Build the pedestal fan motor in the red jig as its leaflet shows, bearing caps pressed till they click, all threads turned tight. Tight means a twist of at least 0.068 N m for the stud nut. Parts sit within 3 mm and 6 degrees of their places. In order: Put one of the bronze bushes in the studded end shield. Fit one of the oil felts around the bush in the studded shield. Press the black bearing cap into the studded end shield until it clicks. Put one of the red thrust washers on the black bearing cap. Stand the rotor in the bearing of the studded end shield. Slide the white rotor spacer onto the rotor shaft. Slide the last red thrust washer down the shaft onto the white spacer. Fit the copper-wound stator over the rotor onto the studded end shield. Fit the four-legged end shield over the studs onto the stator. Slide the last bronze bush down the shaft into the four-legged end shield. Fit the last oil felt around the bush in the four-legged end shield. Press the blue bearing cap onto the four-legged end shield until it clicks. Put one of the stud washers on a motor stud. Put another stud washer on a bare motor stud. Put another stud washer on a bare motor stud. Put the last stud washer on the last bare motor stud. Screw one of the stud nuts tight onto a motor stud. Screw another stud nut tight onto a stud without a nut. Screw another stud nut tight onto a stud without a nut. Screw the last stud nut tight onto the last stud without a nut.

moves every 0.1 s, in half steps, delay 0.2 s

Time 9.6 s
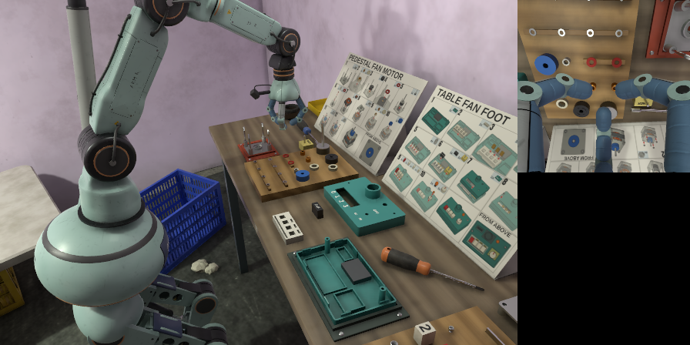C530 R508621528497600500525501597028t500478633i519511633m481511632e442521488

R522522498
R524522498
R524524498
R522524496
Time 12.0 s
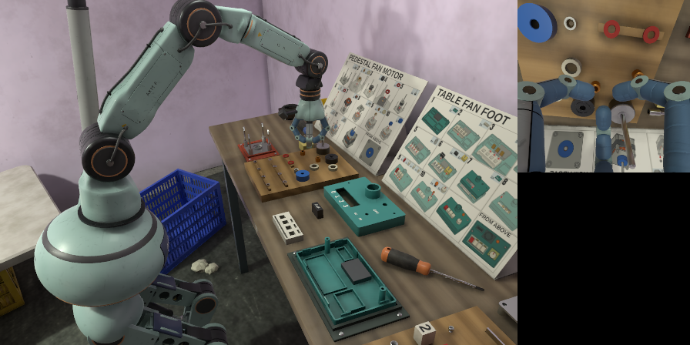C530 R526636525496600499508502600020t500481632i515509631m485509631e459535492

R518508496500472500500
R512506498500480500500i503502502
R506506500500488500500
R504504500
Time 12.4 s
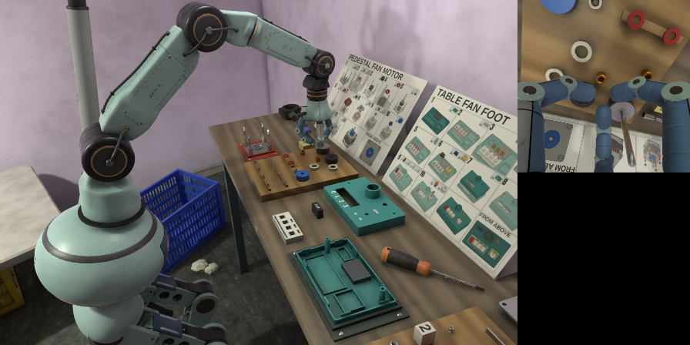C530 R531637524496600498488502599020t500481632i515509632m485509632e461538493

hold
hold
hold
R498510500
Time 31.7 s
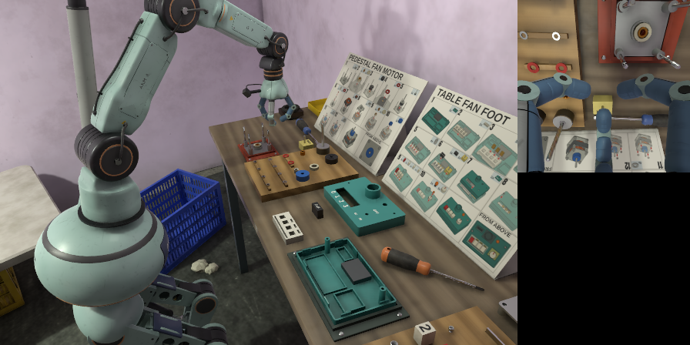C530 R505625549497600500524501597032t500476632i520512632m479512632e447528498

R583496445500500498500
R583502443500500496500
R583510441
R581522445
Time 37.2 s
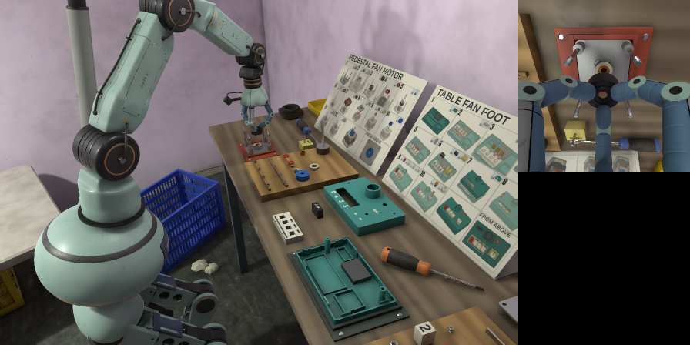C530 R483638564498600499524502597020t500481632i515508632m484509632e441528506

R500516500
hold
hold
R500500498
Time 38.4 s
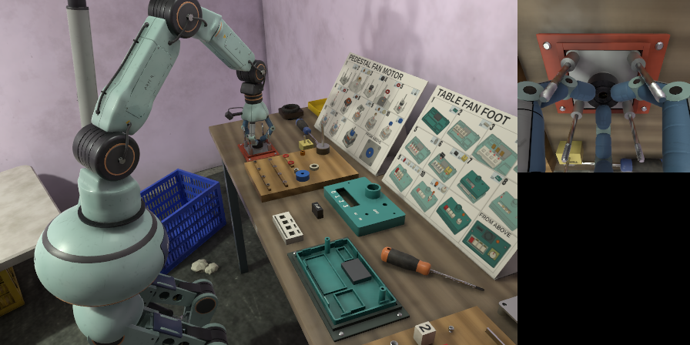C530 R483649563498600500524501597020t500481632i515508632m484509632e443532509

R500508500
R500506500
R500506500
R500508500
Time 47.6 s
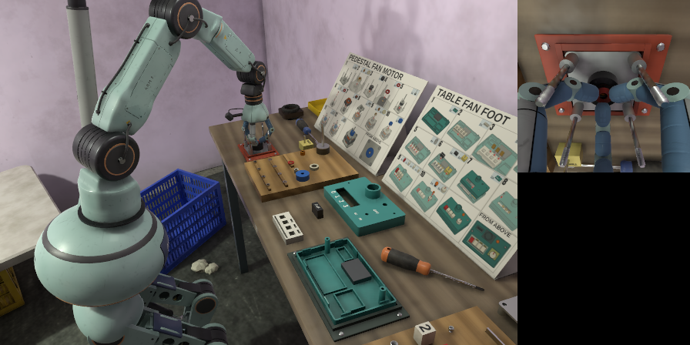C530 R483649563498600500524501597014t500485633i513508632m487506633e444532510

hold
R500500500t500503498
Ri496498498m504499498
hold
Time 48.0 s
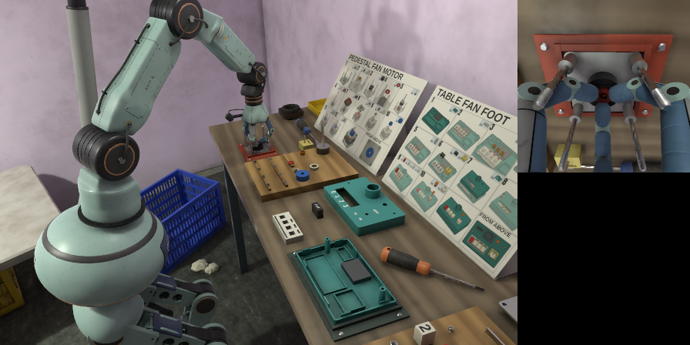C530 R483650563498600500524501597014t500485633i513508632m487506632e444533510

hold
R500500500
hold
Rt500502499i497498499m503499499
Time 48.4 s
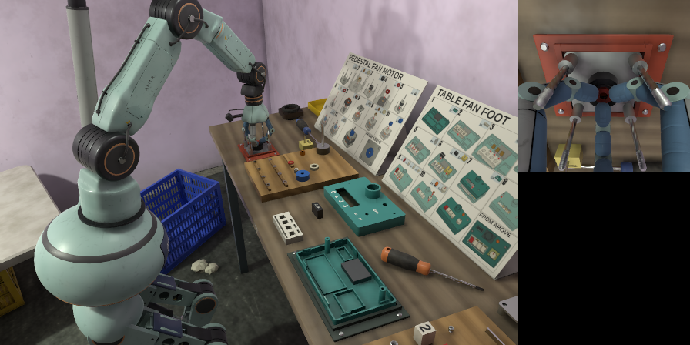C530 R483650563498600500524501597014t500485633i513508632m487506633e444533510

R500498500t500501500i499499500m501500500
Rt500499500i501501500m499501500
R500498500t500496500i503502500m497502500
R500494500t500494500i505503500m495503500
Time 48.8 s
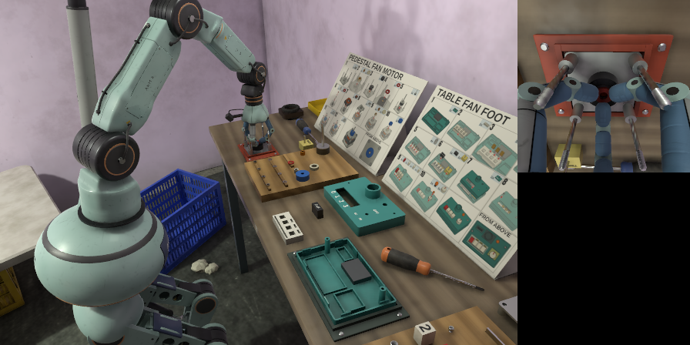C530 R483650563498600500524501597014t500485633i513508633m487507633e444532510

R500480500i504502500m495503500
R500464500
R500446500
R502436498t500501500m500501500
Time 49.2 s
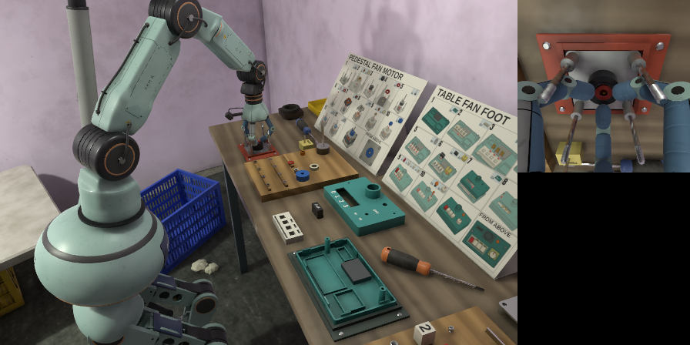C530 R483648563498600500524501597023t500480633i517510633m483509633e443532509

R512442494
R526456488
R552464479
R572470469
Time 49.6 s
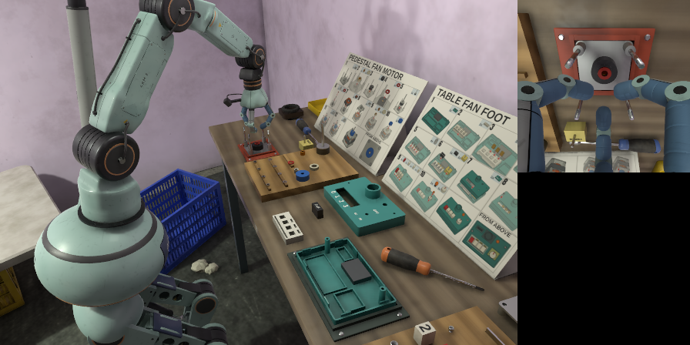C530 R485634562498600500524501597025t500480633i518510633m482511633e440526504

R586474463500500498500
R590476461
R592476459
R594478459500500498500
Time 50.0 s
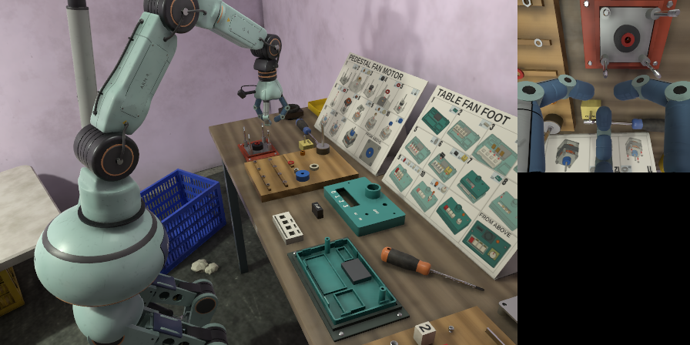C530 R499628556498600500524500597025t500480633i518510633m482511633e444528502

R592482459
R590484459500500498500
R584486463
R574490467500500496500
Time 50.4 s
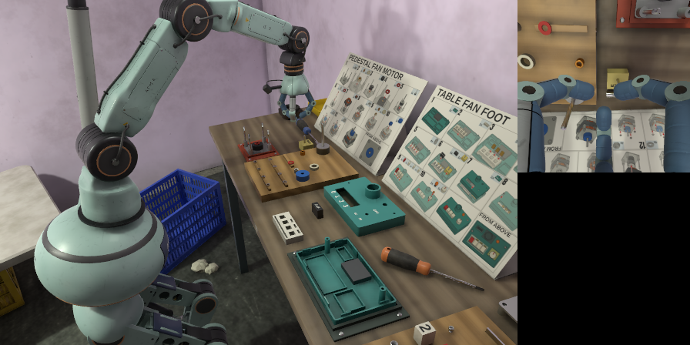C530 R522623546499600500524500597025t500480633i518510633m482511633e455535499

R554496477
R534500486
R514502494
hold
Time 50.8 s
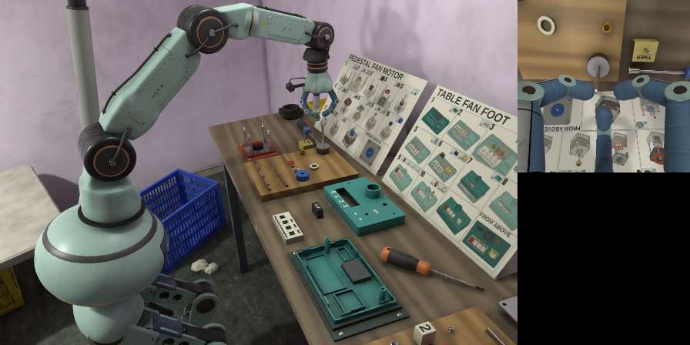C530 R535621540500600501523499597025t500480633i518510633m482511633e461541498

R500500500
hold
R500502500
R500512500
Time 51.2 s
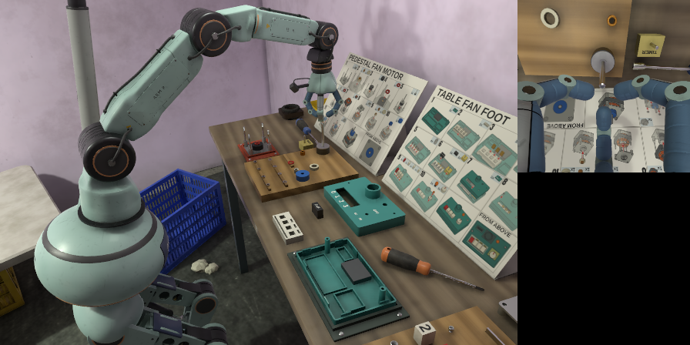C530 R537621539501600500523500597025t500480633i518510633m482511633e462542498

R500524500
R500538498
R500546498500502500500
R500540498
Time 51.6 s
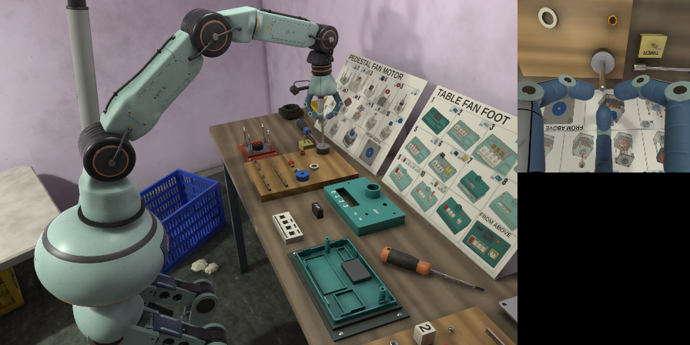C530 R537624539501600500523499597025t500480633i518510633m482511633e462542498

R500526500
R500510500
R500504500
hold
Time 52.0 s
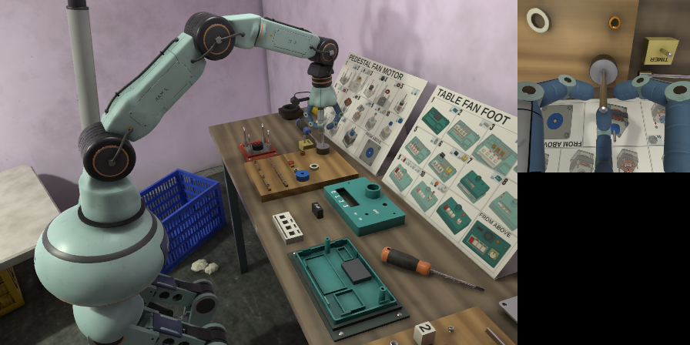C530 R537632539501600500524500597025t500480633i518510633m482511633e464544499

Rt500505500i496497500m504497500
hold
Rt500505500i496497500m504497500
Rt500504500i495498500m505497500
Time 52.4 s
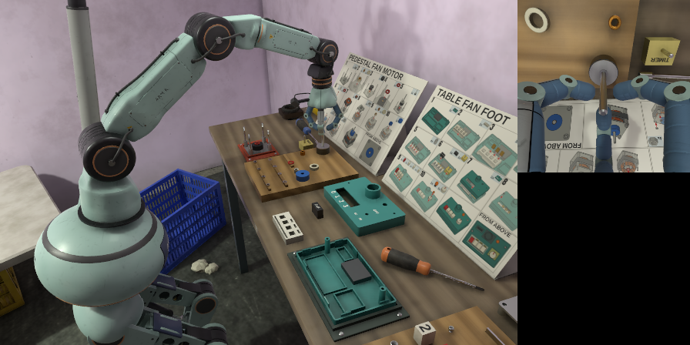C530 R537632539501600500524499597021t500482633i516509633m484509633e464545499

Rt500504500i495498500m505498500
Rt500504500i495498500m505498500
Rt500504500i495497500m505497500
Rt500505500i496497500m505497500
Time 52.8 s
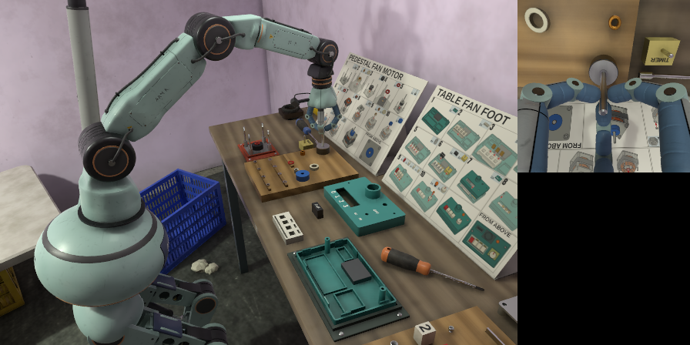C530 R537632539501600500524499597009t500488633i511507633m489506633e464545499

Rt500501499i499499499m501499499
Rt500505495i492495493m508495493
Rt500510491i486492487m514492487
Rt500513490i483490484m517490484
Rt500512491
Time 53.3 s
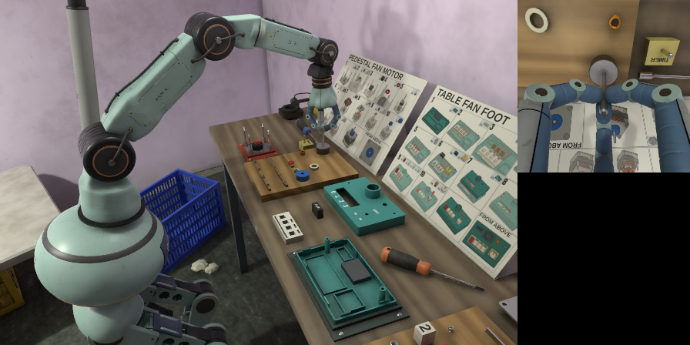C530 R537632539501600500524499597004t500490633i509505633m491505633e464545499

Ri484491486m516491486
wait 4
R500496500
hold
hold
R500496500
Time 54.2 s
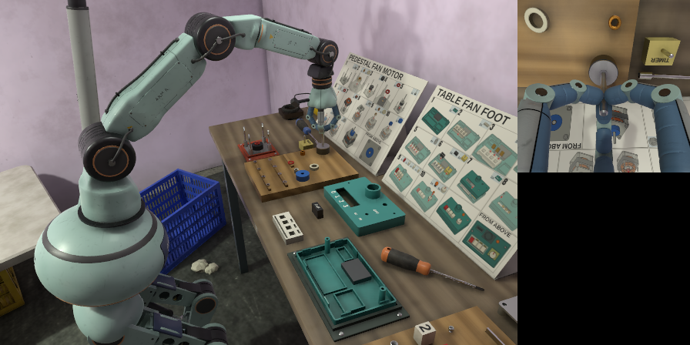C530 R537632539501600500524500597003t500491632i508505632m492505632e464545499

R500484500
R500468500
R500450500
R498436500
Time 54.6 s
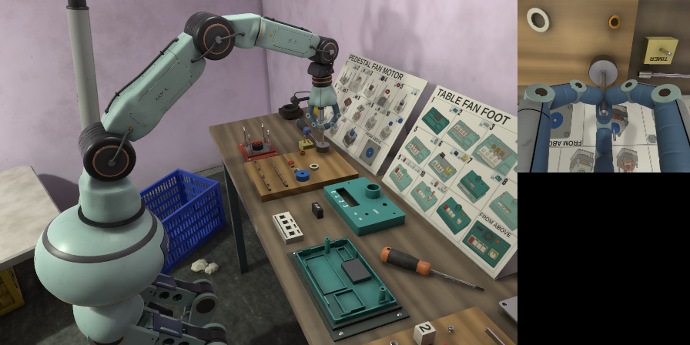C530 R538630539501600500524500597003t500491632i508505632m492505632e464544499

R490438504
R476448510
R454452521
R436454529500500502500
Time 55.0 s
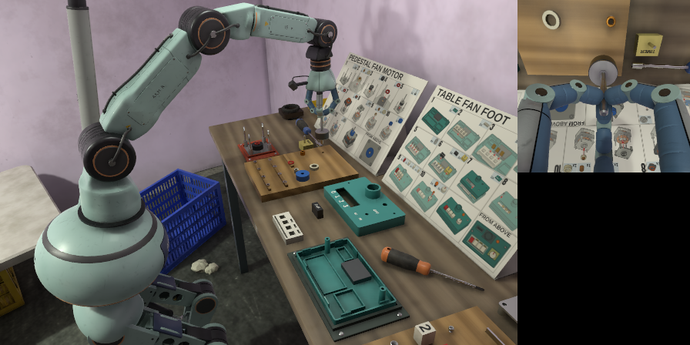C530 R536618540501600500524499597003t500491632i508505632m492505632e461541498

R426456533
R420458535
R418464537
R416470537
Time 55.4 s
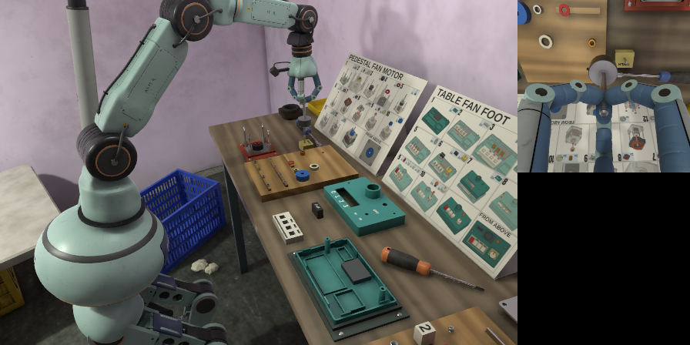C530 R519607547501600500524499597003t500491632i508505632m492505632e449529497

R416478539
R416486539
R414502539
R416520537
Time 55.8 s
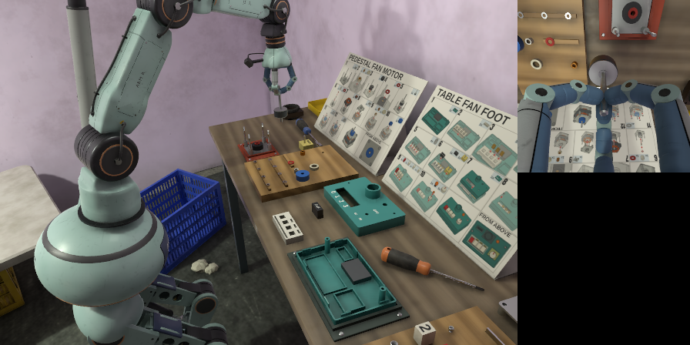C530 R501603556501600500524499597003t500491632i508505632m492505632e439522497

R432544531
R450564523
R472570514
R488564504
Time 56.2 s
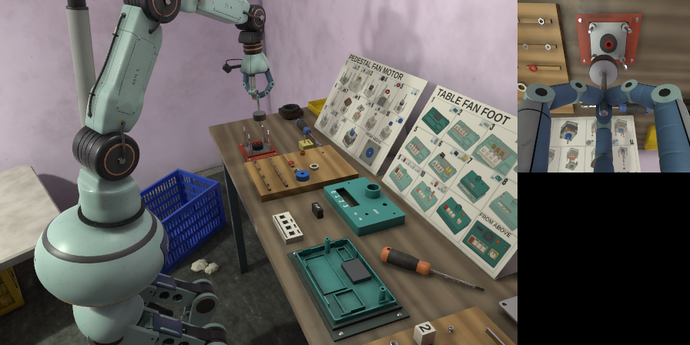C530 R486610562500600500524500597003t500491632i508505632m492505632e434520497

R496548500
R498528500
R498512500
R500502500
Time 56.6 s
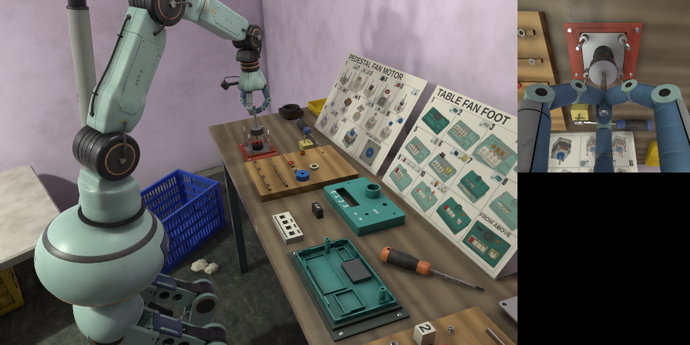C530 R484623563500600500524500597003t500491632i508505632m492505632e436523501

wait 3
R498500498
R496504498500498500500
R498506498
R500508500
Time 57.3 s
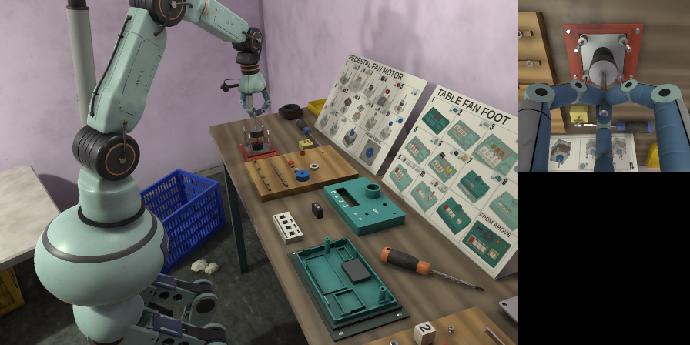C530 R484624563500600501524499597003t500491632i508505632m492505632e436523501

R500508500
R500508500i485490485
R500508500
R500508500
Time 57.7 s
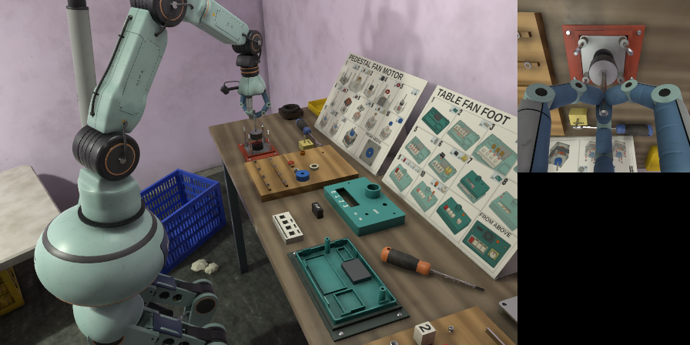C530 R483626563500600500524500597003t500491632i508505632m492505632e437523502

R500506498
R500506498
R500508500
R500508500
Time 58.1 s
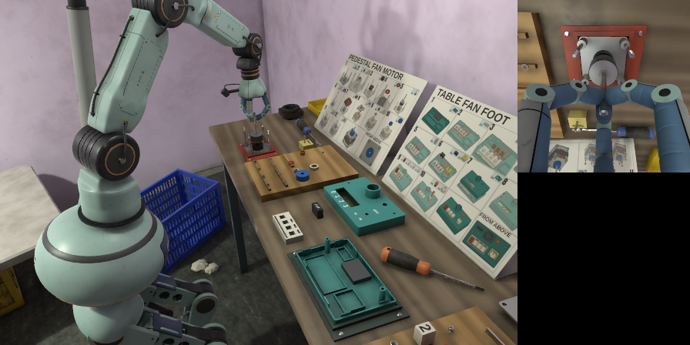C530 R483628563500600500524500597003t500491632i508505632m492505632e437524502

R500506500
R500504500
R498504500
hold
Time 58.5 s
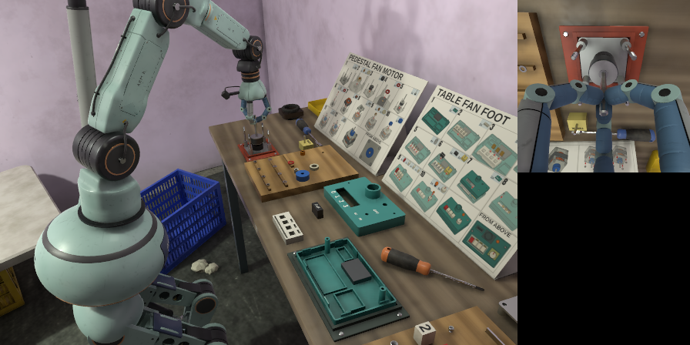C530 R483630563500600501524499597003t500491632i508505632m492505632e438524503

R500500500
hold
hold
Rt500509494i488492489m512493489
Rt500503498i496497497m505497497
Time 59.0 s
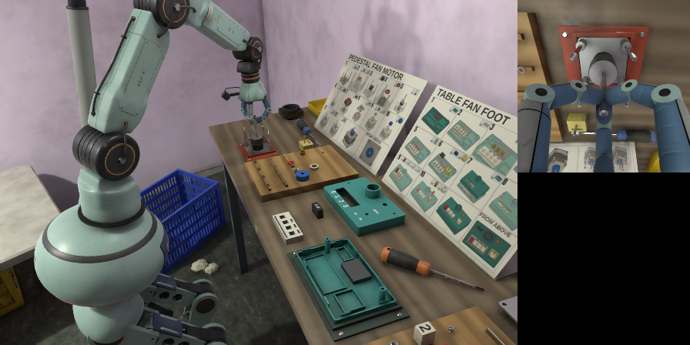C530 R483631563500600501524499597003t500491632i508505632m492505632e438525503

R500498500t500499500i501500500m499500500
R500494500t500497500i503502500m497502500
R500484500t500495500i504503500m496503500
R500470500t500492500i507504499m492504499
R502456498i506503500m494503500
R504450490500502500500t500497500i504502500
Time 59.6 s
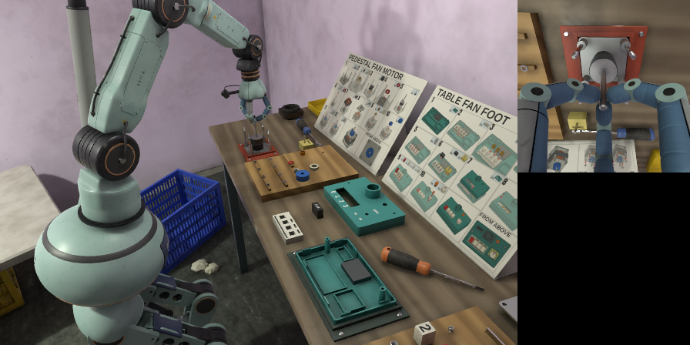C530 R483628563500600501524500597011t500486632i511507632m489507632e437524502

R516464470500504500500
R531486448500506500500
R541506428500508502500
R545518421500508502500
